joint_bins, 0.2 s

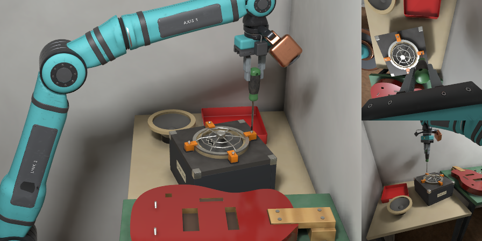R joints 24 16 64 0 99 83, 742 -295 1110, 0 0 -100, 96 -28 0, 31. Base. Camera -357 -1456 1814, 52 72 -47, 81 -59 -2

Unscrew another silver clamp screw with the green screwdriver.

128 128 129 128 127 190 0 128 128 128
